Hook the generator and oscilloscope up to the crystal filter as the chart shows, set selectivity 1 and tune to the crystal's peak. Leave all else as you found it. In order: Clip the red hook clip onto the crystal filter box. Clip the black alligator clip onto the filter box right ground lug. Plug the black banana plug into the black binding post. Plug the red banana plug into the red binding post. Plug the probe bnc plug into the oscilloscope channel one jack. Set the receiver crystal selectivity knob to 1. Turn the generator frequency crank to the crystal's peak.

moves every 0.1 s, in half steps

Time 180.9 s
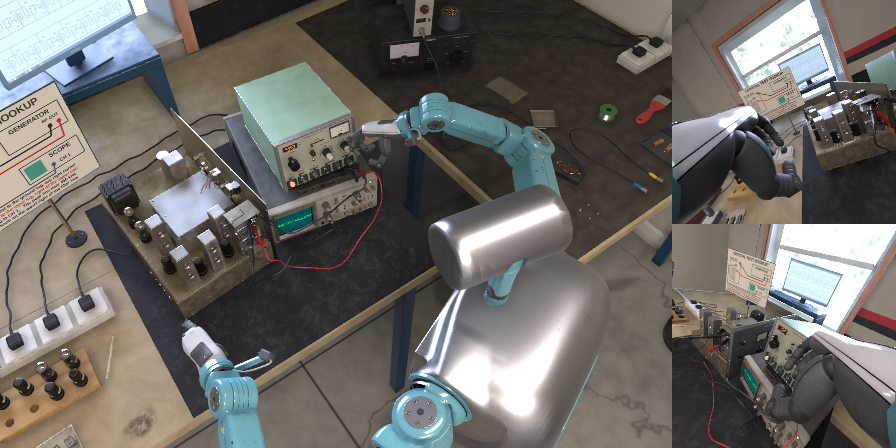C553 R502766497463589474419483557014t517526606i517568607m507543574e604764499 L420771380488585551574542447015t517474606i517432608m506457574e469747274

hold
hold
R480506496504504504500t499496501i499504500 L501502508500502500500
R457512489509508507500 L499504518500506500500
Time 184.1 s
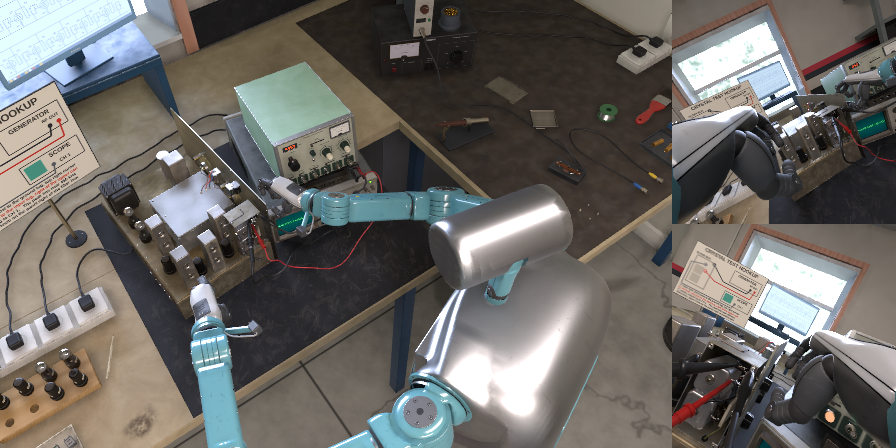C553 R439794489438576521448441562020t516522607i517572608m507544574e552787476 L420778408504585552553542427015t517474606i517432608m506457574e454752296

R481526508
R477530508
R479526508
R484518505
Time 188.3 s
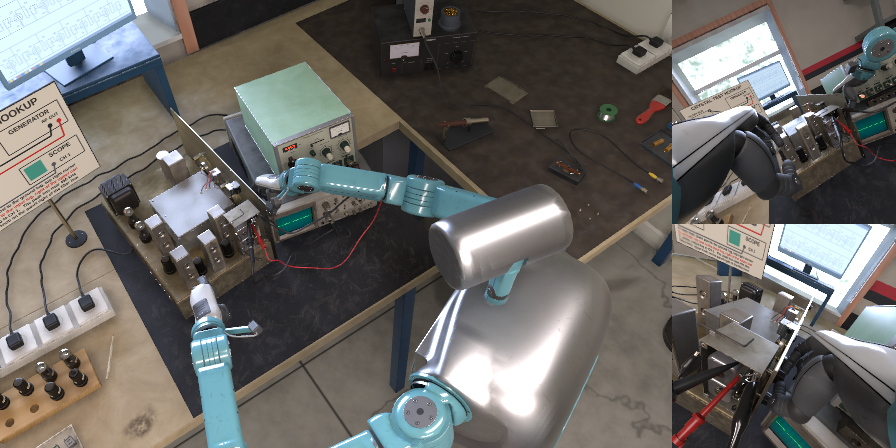C553 R434801490469594483436493577006t517530607i519558609m507545563e537771472 L420778408504585552553542427015t517474606i517432608m506457574e454752296

hold
Rt500503498i501493496
Rt500501499i500497499
Rt500499500i500501500
Rt500498500i500501500
Rt500498500i500502500
Rt500498500i500502500
Rt500495500i500507499m500500502
Rt499491500i498510498m500499505
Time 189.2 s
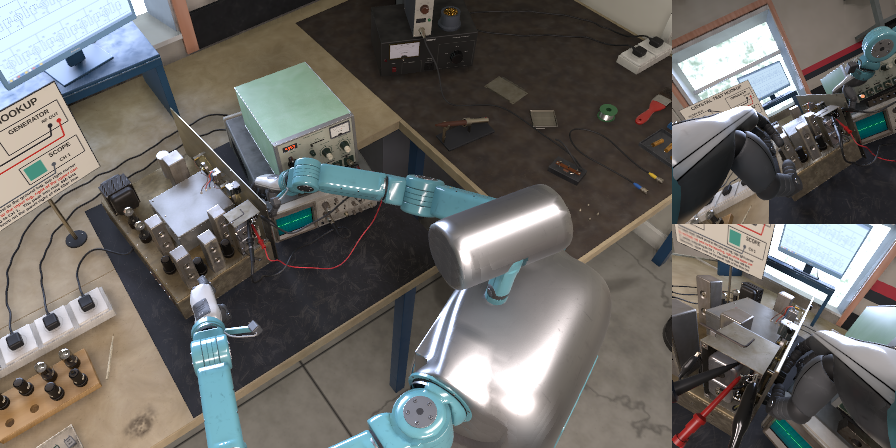C553 R434801490469594483436493577013t517526608i519563609m507545564e537771472 L420778408504585552553542427015t517474606i517432608m506457574e454752296

R500500500t499495500i498508499m500498507
Rt500500499m500499507
Rt500503499m500500505
Rt500503499m500501503
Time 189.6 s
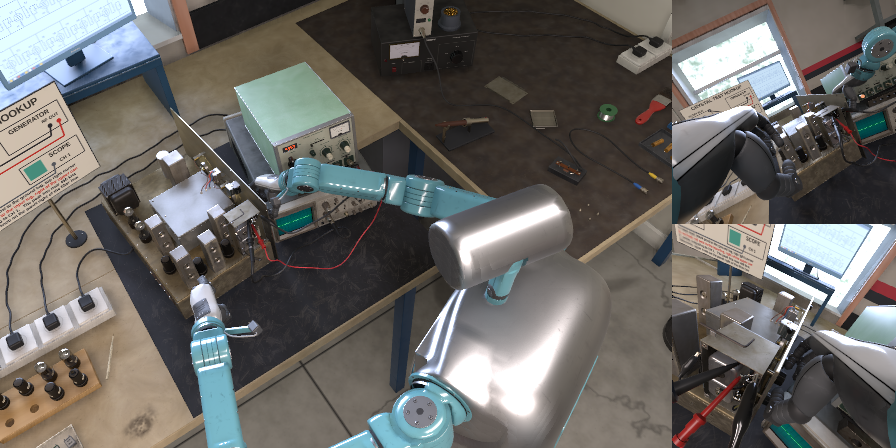C553 R434801490469594483436493577019t517522607i517570608m507543572e537771472 L420778408504585552553542427015t517474606i517432608m506457574e454752296

Rm500500502
hold
hold
R504488502
R508472505
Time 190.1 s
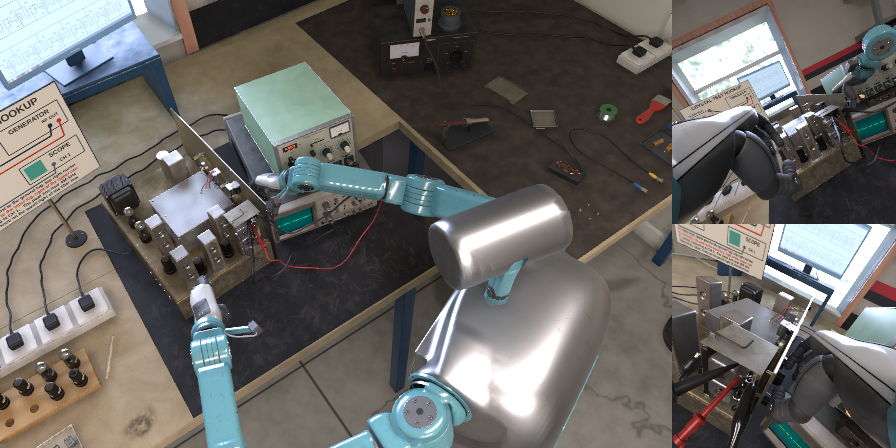C553 R435801490469594483436493577018t517524606i517570608m507543574e537771472 L420778408504585552553542427015t517474606i517432608m506457574e454752296

R515454509
R519444511
R521438512
R519440511
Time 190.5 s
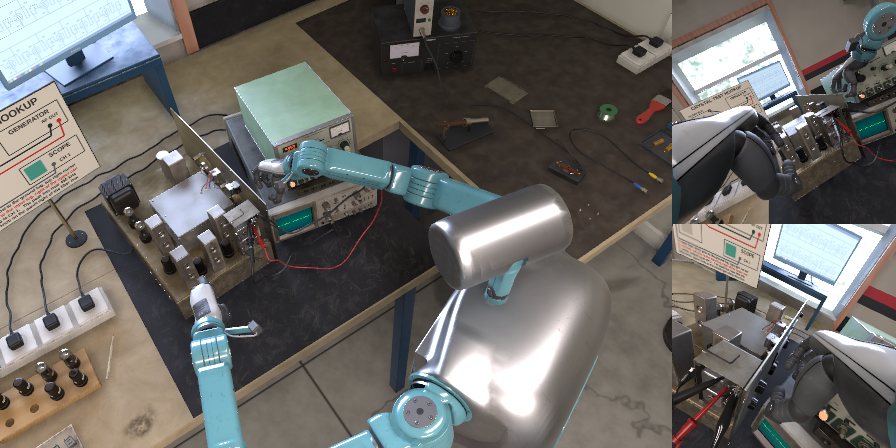C553 R439788492469594484436493577018t517524606i517570608m507543574e539767476 L420778408504585552553542427015t517474606i517432608m506457574e454752296

R515452509
R510466505e505480514
R506482504
hold
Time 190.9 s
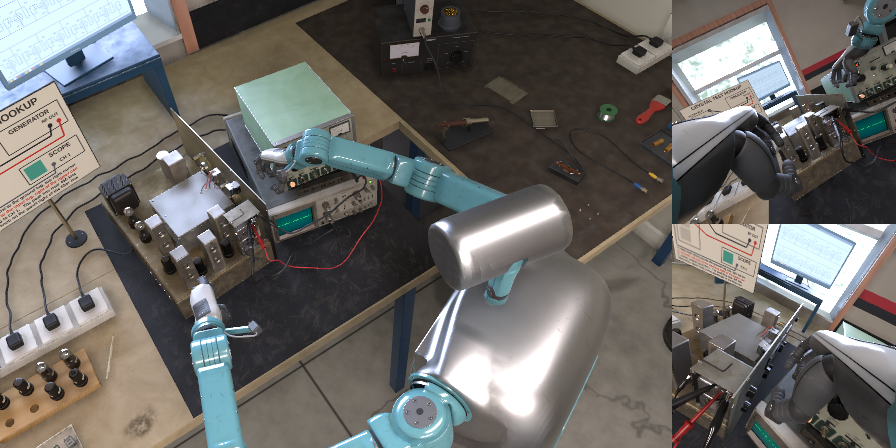C553 R441781493469594483436493577018t517524606i517570608m507543574e540764478 L420778408504585552553542427015t517474606i517432608m506457574e454752297

hold
hold
R504498498506496502500
R509496493514494503500
R517496491524492504500
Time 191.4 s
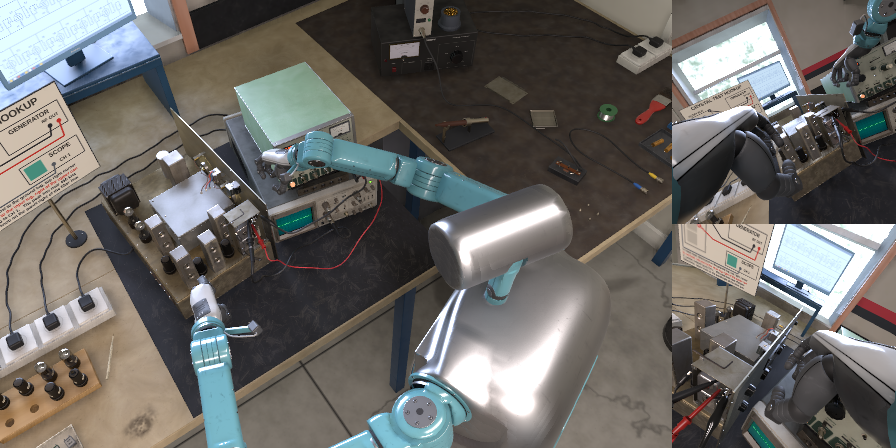C553 R442781493468594489434486574018t517524606i517570608m507543574e542765479 L420778408504585552553542427015t517474606i517432608m506457574e454752296

R523494490531488506500
R525494488533486507500
R525496488535488507500
R523496486535488507500
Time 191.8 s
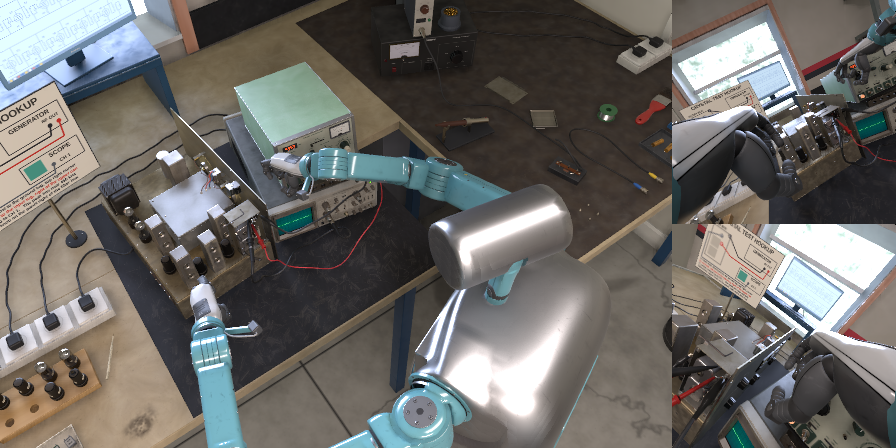C553 R447780491463592510429465562018t517524606i517570608m507543574e549770484 L420778408504585552553542427015t517474606i517432608m506457574e454752296

R523494486533486507500
R523496490533486507500
R523496492533488507500
R521496492533488505500
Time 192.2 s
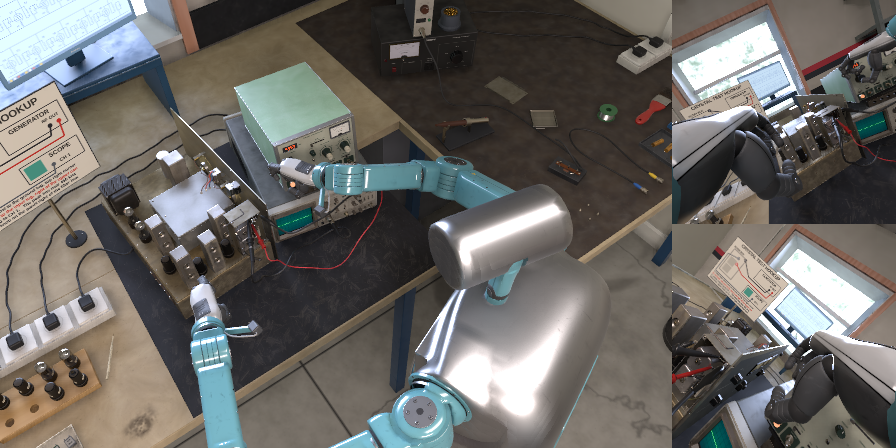C553 R451778490457587526427450546018t517524606i517570608m507543574e556773487 L420778408504585552553542427015t517474606i517432608m506457574e454752296

R520496494535488505500
R518498501535488507500
R516498505533488507500
R513498507533486507500
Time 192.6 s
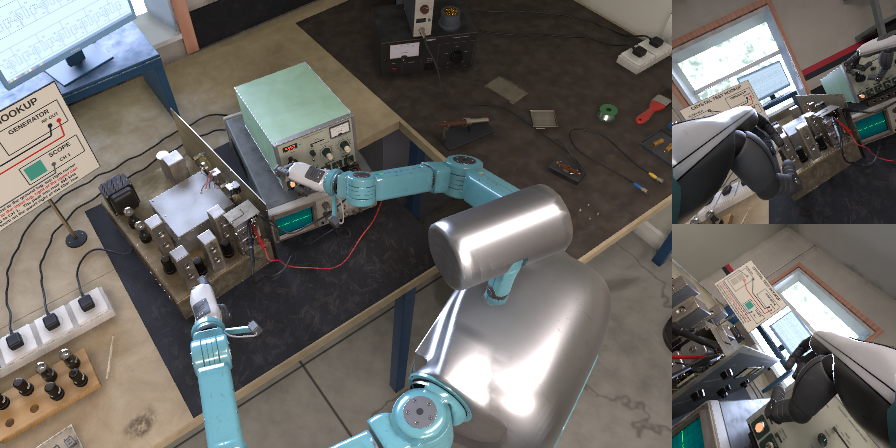C553 R455777490449574544427436522018t517524606i517570608m507543574e563775490 L420778408504585552553542427015t517474606i517432608m506457574e454752296

R511500509535486507500e533500513
R511498511535488507500
R511498513533488507500
R511500515533488507500
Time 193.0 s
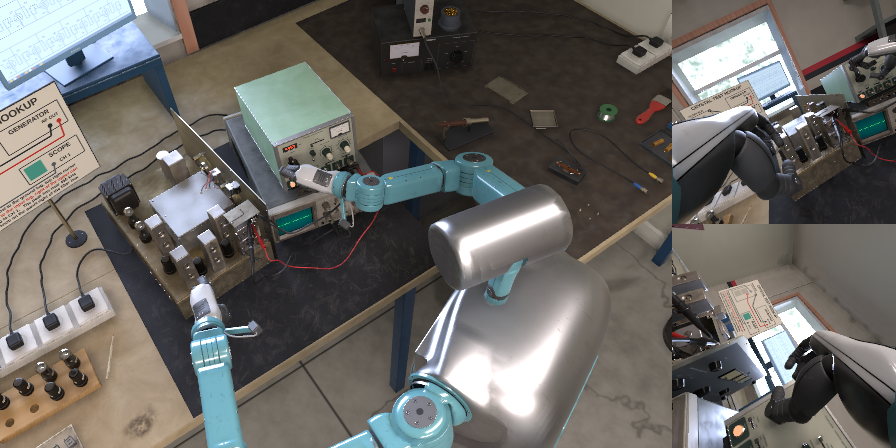C553 R457776493441558556429429498018t517524606i517570608m507543574e570776492 L420778408504585552553542427015t517474606i517432608m506457574e454752296

R511500513533488507500
R509498511527490506500
R505500510518492503500
R502500506510496501500
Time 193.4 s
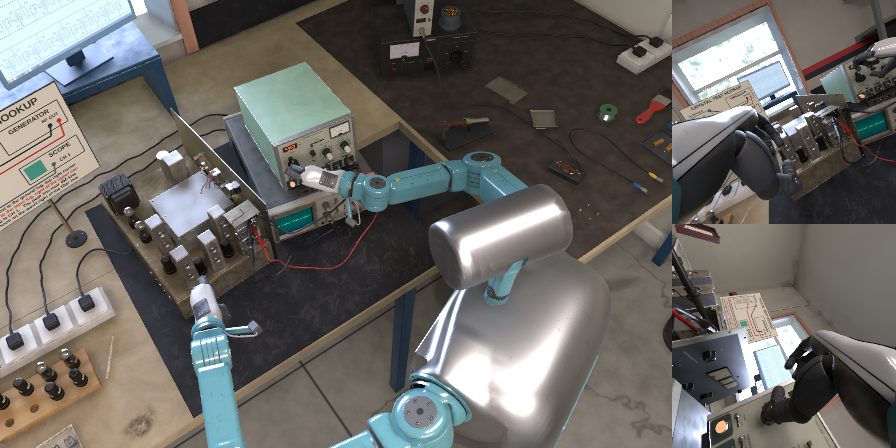C553 R459775496435545561432429481018t517524606i517570608m507543574e576777493 L420778408504585552553542427015t517474606i517432608m506457574e454752296

hold
hold
hold
Rt513507503i500507503m499501506
Rt536524501i500531509m498510531
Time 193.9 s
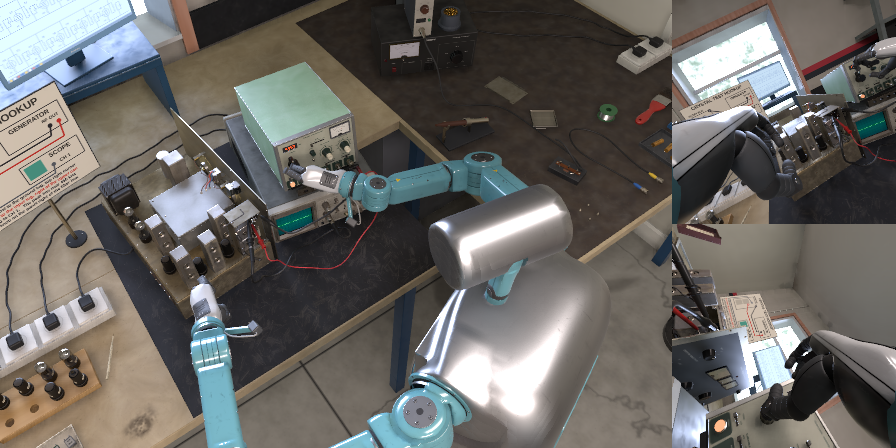C553 R459775496435545561432429480017t525527609i517576611m506543579e576777493 L420778408504585552553542427015t517474606i517432608m506457574e454752296

Rt547543490i503555500m497552550
Rt535555475i507556489m498596528
Rt506556466i508537483m500592496
Rt490540473i507515489
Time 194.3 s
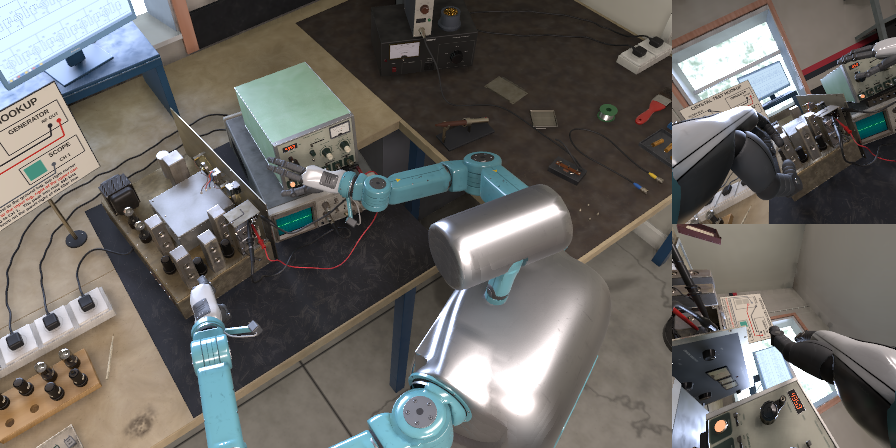C553 R459775496435545561432429481033t567591582i524638602m504641613e576777493 L420778408504585552553542427015t517474606i517432608m506457574e454752296

Rt488521484i504506493m501516489
Rt494504499i498493507m500501500
Rt497486510i491463525m499465517
Rt490470515i491429528m500415506
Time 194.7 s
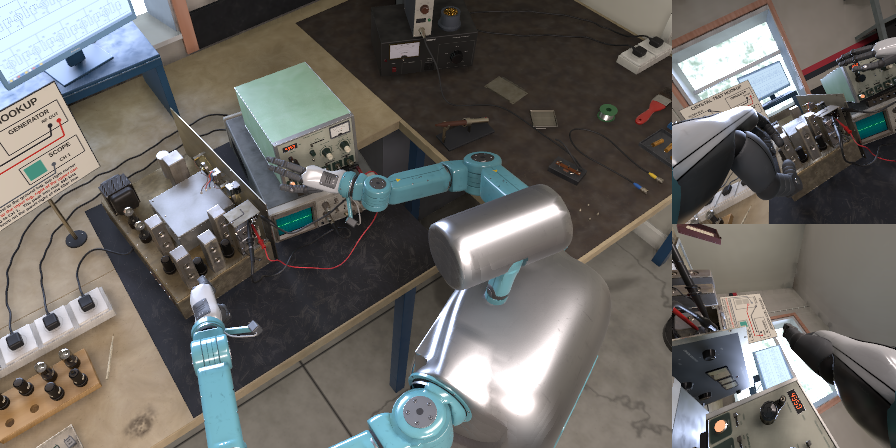C553 R459775496435545561432429480011t556595582i519618619m504624622e576777493 L420778408504585552553542427015t517474606i517432608m506457574e454752296

Rt478458509i495425515m502408469
Rt470457497i500446500m503440453
hold
hold
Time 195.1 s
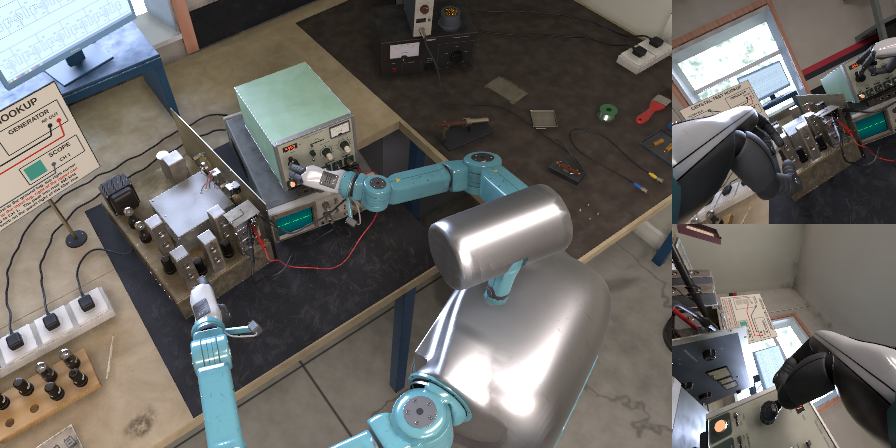C553 R459775496435545561432429480000t526549582i517551625m506544580e576777493 L420778408504585552553542427015t517474606i517432608m506457574e454752296

Ri500496499m500499494
Rt496497498i500498500m500500495
R495500508
R489502519m500500499
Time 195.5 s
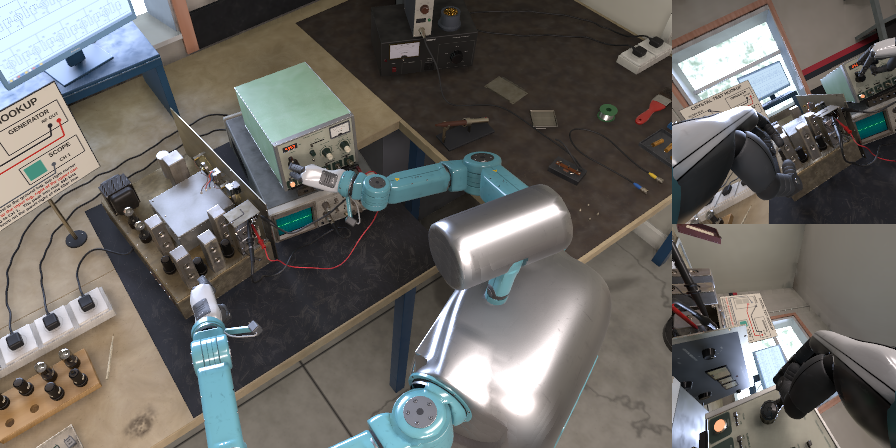C553 R458775497435545561432429480000t521545580i517549625m506544574e576777493 L420778408504585552553542427015t517474606i517432608m506457574e454752296

R486502527
R485504533
R484504531
R486502525
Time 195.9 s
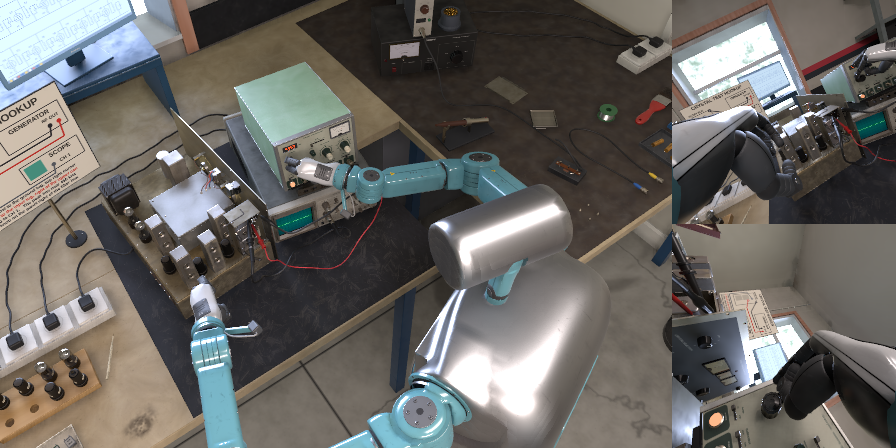C553 R455776503435545561432429481000t521545580i517548625m506544574e575777493 L420778408504585552553542427015t517474606i517432608m506457574e454752296

R489500517
R493500513
hold
R500500504
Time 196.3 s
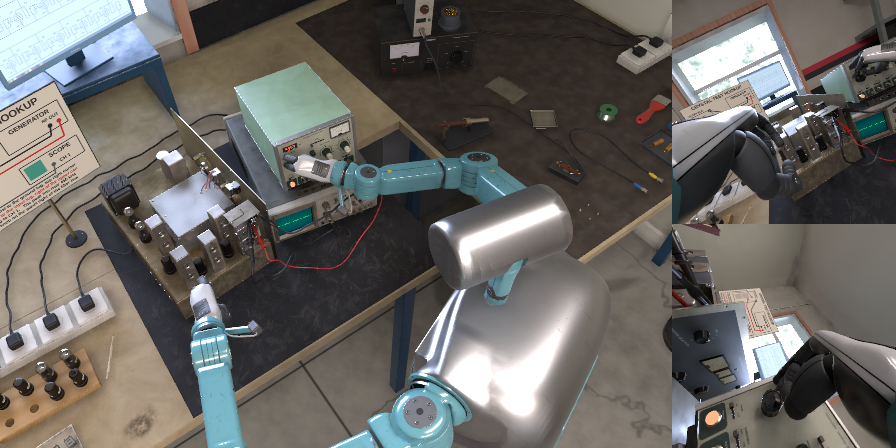C553 R454776506435545561432429480000t521545580i517548625m506544574e573776493 L420778408504585552553542427015t517474606i517432608m506457574e454752296

hold
hold
R506494504
R515486507
R519484511
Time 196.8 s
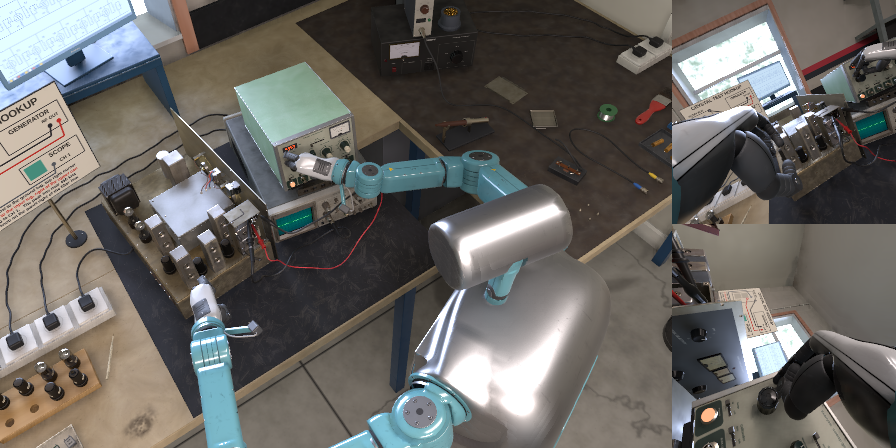C553 R455775506435545561432429480000t521545580i517548625m506544574e575775494 L420778408504585552553542427015t517474606i517432608m506457574e454752296

R521490512e523486512
R523496512e525488510
R525502512
R523508512i500499500
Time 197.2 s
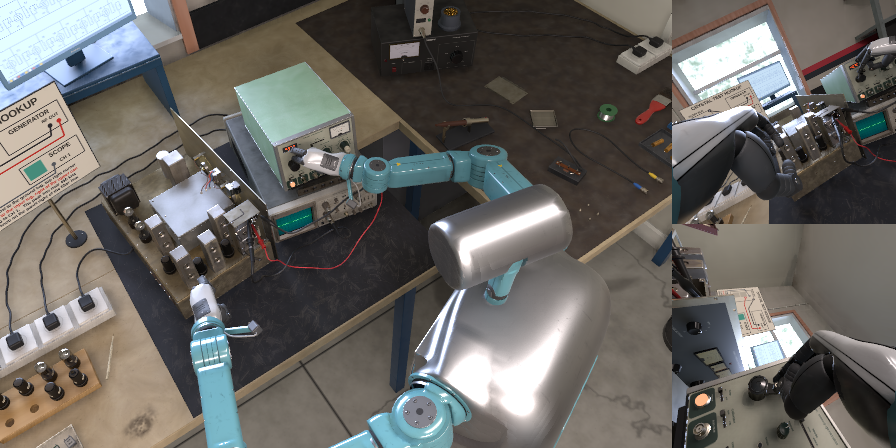C553 R460774509435545561433429480000t521545580i517548625m506544574e580773496 L420778408504585552553542427015t517474606i517432608m506457574e454752296

R521514510
R517520507
R514522505
R510526503
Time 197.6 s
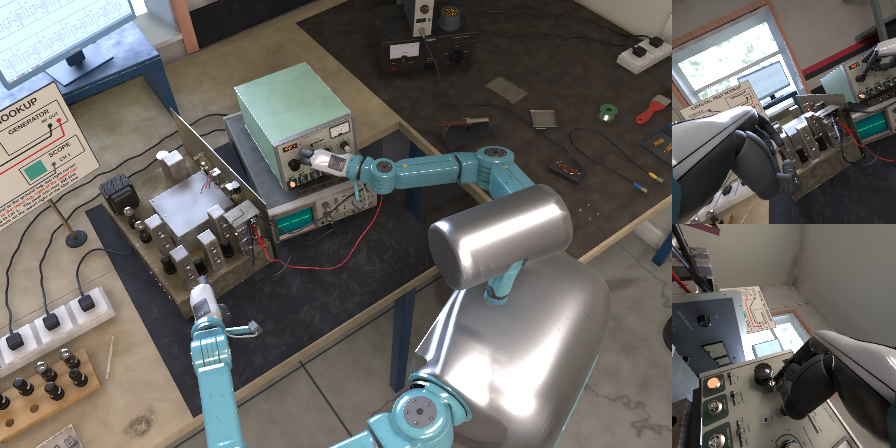C553 R464777510435545561432429481000t521545580i517548625m506544574e584775495 L420778408504585552553542427015t517474606i517432608m506457574e454752296

R504528500
R498526496
R492526495
R487522491
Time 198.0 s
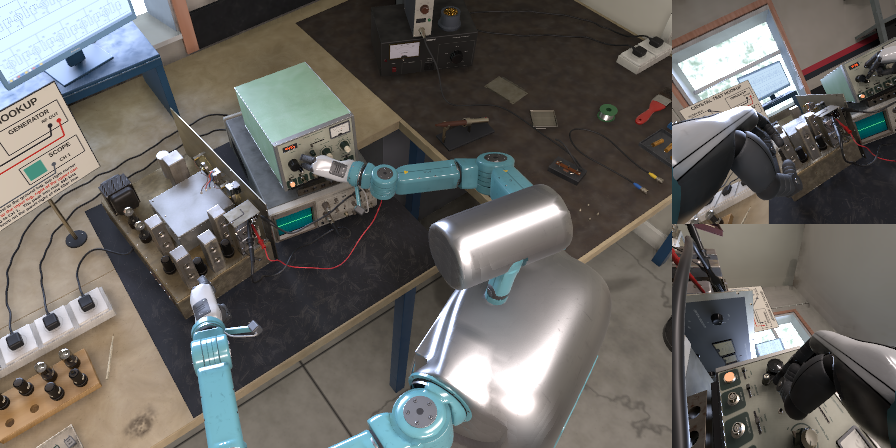C553 R464783510435545561433429480000t521545580i517547624m506544574e584779494 L420778408504585552553542426015t517474606i517432608m506457574e454752297

R485520489
R481514487
R477510490
R475502488i499500500
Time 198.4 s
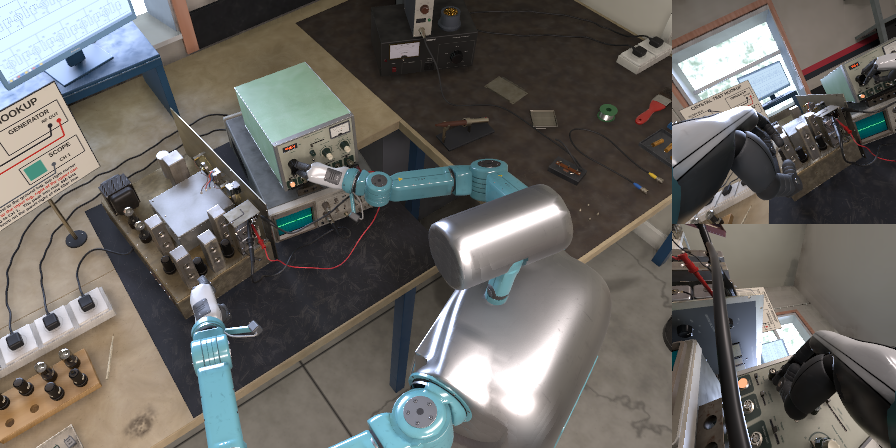C553 R460786508435545561432429481000t521545580i518546624m506544574e580782492 L420778408504585552553542427015t517474606i517432608m506457574e454752296

R475496488
R477490490i499502501
R479486490i499503501e478488502
R483482493
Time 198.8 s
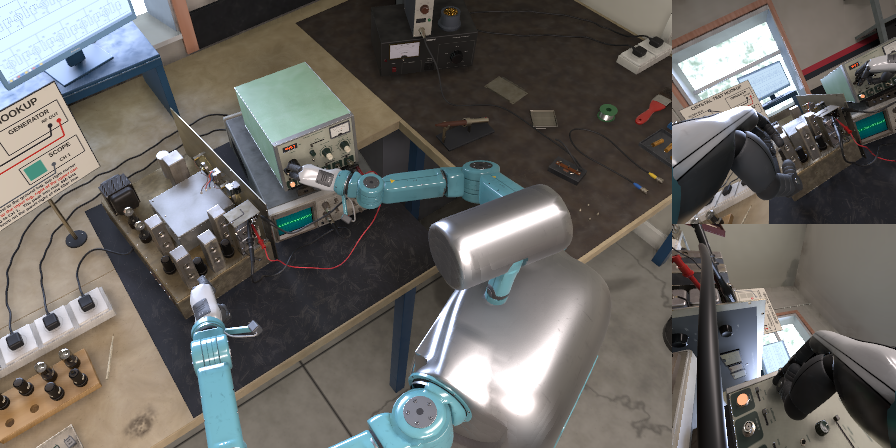C553 R456785506435545561432429481000t521544580i517546624m506544574e575781491 L420778408504585552553542427015t517474606i517432608m506457574e454752297

R486478497i499503501
R492486499
hold
R500500500
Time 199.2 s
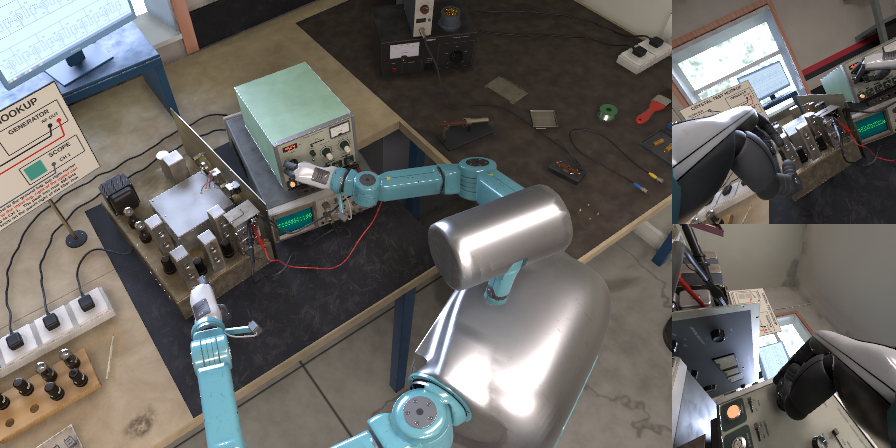C553 R453782505435545561432429480000t521544580i517548625m506544574e573779491 L420778408504585552553542427015t517474606i517432608m506457574e454752296

hold
R500498500
R498492500
R498484502
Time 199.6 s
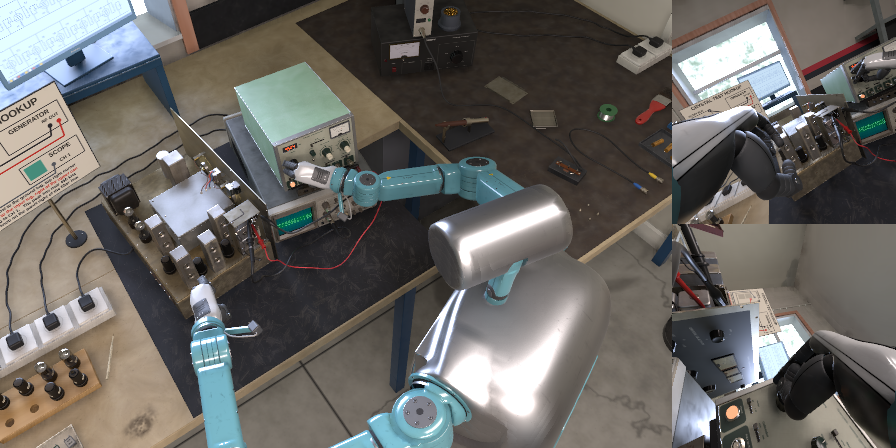C553 R453781505435545561432429480000t521544580i517549625m506544574e573779492 L420778408504585552553542427015t517474606i517432608m506457574e454752296

R500480502
R502480504
Ri499500500
Ri500499500
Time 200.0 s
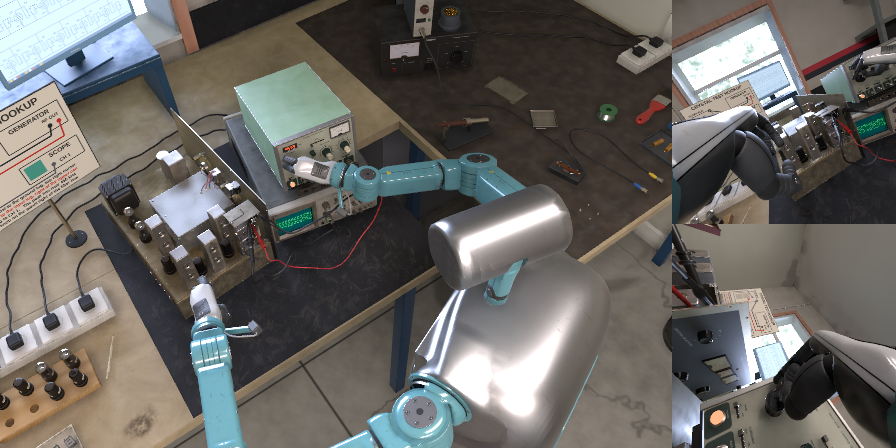C553 R453777505435545561432429480000t521544580i517549625m506544574e573777493 L420778408504585552553542427015t517474606i517432608m506457574e454752296

R500500500
hold
R502498500
R504492504i500499500
R508484505
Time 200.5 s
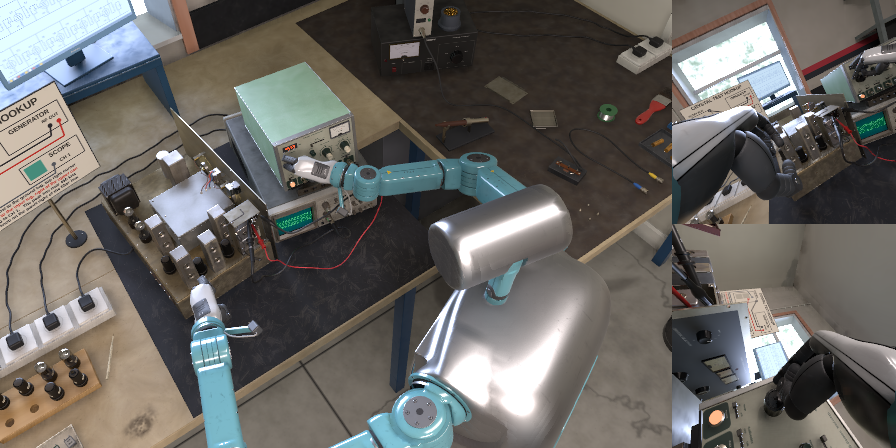C553 R454777505435545561432429481000t521544580i517548625m506544574e573777493 L420778408504585552553542427015t517474606i517432608m506457574e454752296

hold
R504496502
hold
hold
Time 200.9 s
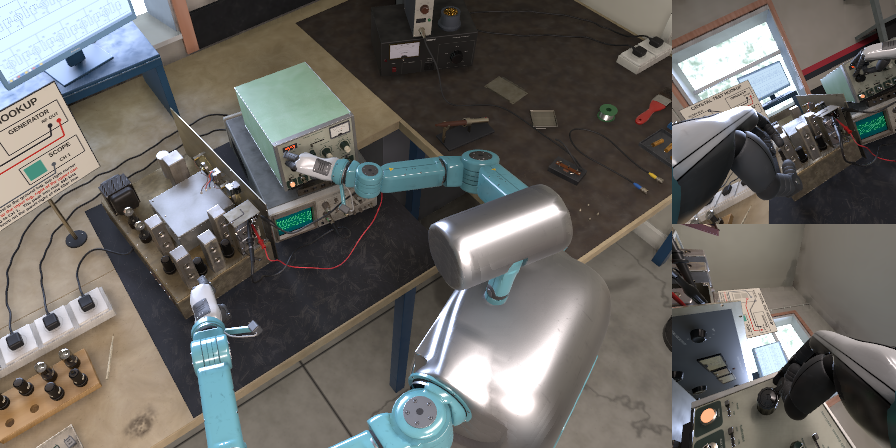C553 R455775506435545561432429481000t521544580i517547624m506544574e574775494 L420778408504585552553542427015t517474606i517432608m506457574e454752296

R500498502i499501500
R502498502
R502498502
Ri499502501
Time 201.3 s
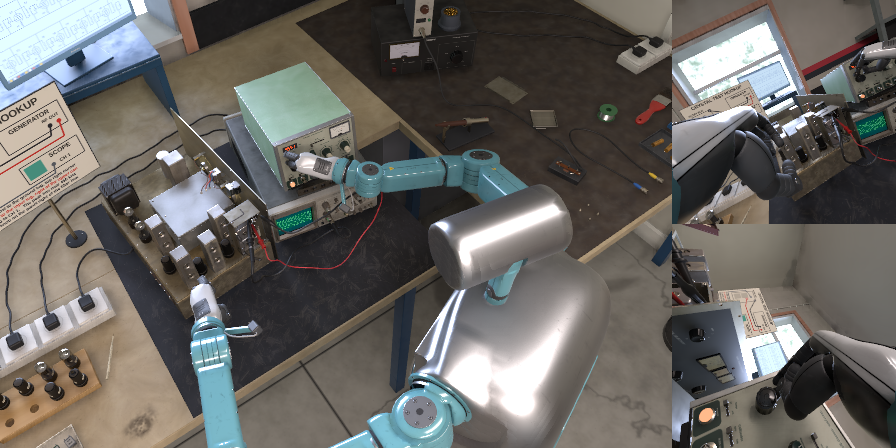C553 R455775506435545561432429481000t521544580i517546624m506544574e575775494 L420778408504585552553542427015t517474606i517432608m506457574e454752296

Ri499503501
hold
Ri500501500
R498504496i500499500
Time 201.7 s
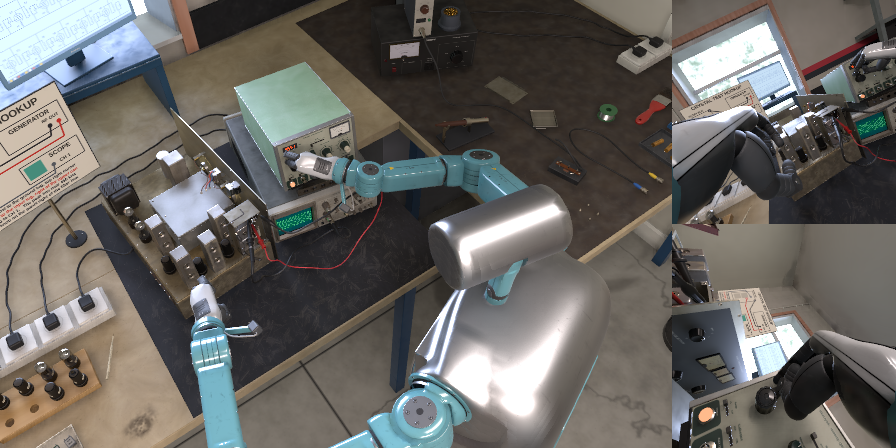C553 R455775506435545561432429480000t521544580i517548625m506544574e575775494 L420778408504585552553542427015t517474606i517432608m506457574e454752296

R497506490
R508502475
R521498456
R529496440e514502503
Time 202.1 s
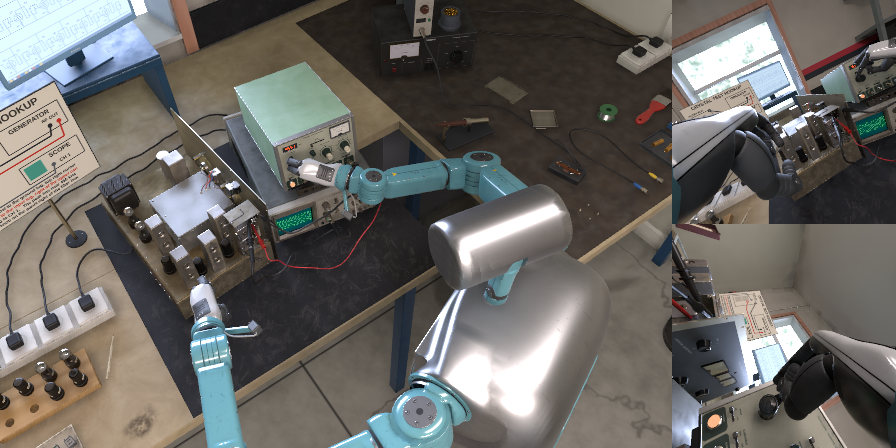C553 R457775499435545561432429481000t521544580i517548625m506544574e575777493 L420778408504585552553542427015t517474606i517432608m506457574e454752296

R535492431e514502503
R536492427e512506499
R536494427e506510496
R531494439e502510496
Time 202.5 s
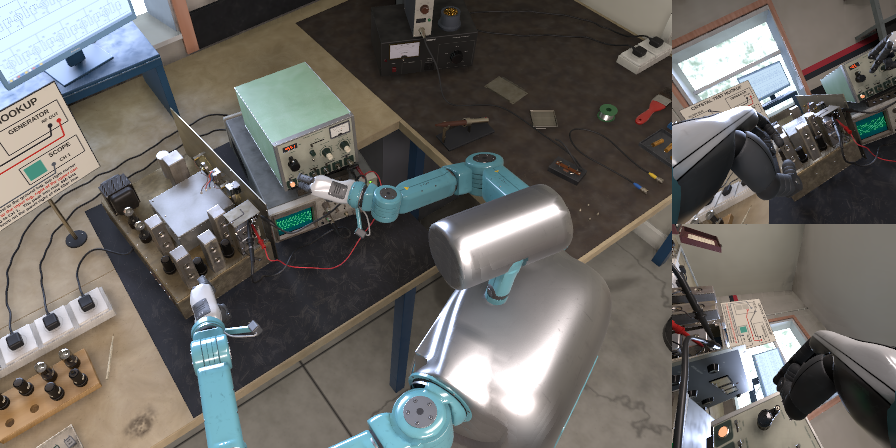C553 R465773484435545561433429480000t521544580i517548625m506544574e578778493 L420778408504585552553542427015t517474606i517432608m506457574e454752296

R523496456e500508498
R510498477
hold
hold
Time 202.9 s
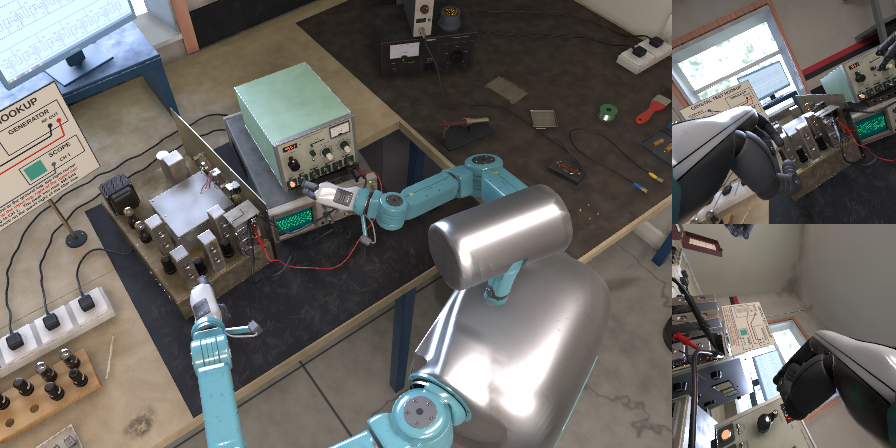C553 R467773480435545561432429480000t521544580i517548625m506544574e578779493 L420778408504585552553542426015t517474606i517432608m506457574e454753296

R500500500
hold
hold
hold
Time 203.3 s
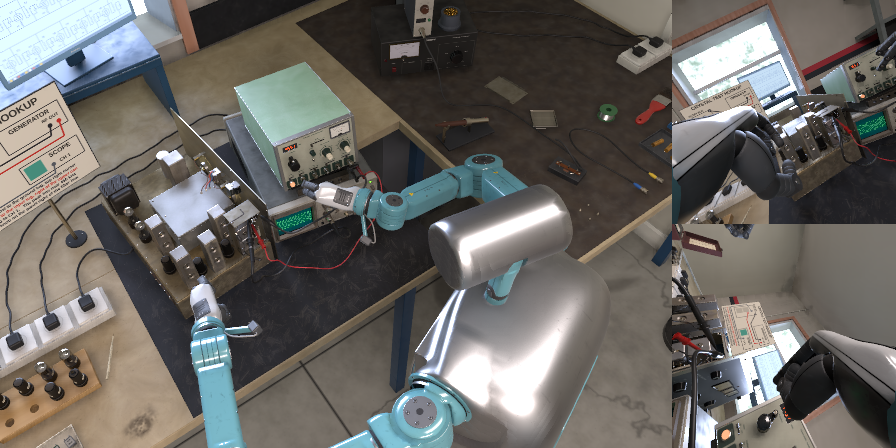C553 R467773480435545561432429480000t521544580i517548625m506544574e578779493 L420778408504585552553542427015t517474606i517432608m506457574e454753296

hold
hold
hold
hold
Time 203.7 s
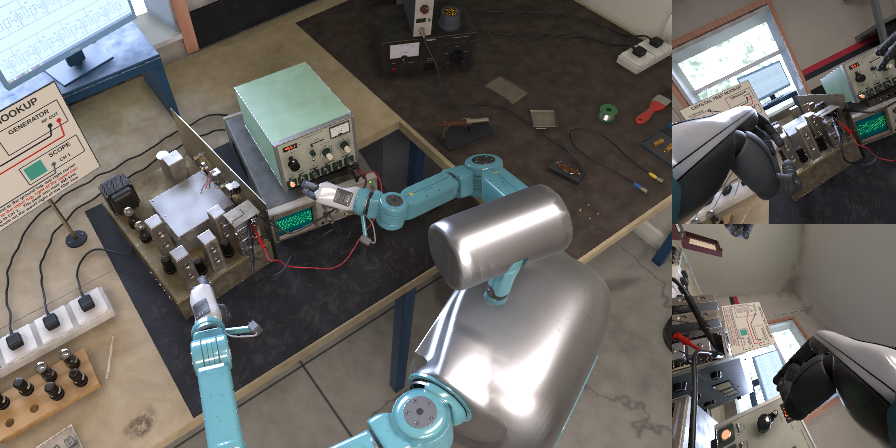C553 R467773480435545561432429480000t521544580i517548625m506544574e578779493 L420778408504585552553542427015t517474606i517432608m506457574e454753296

done
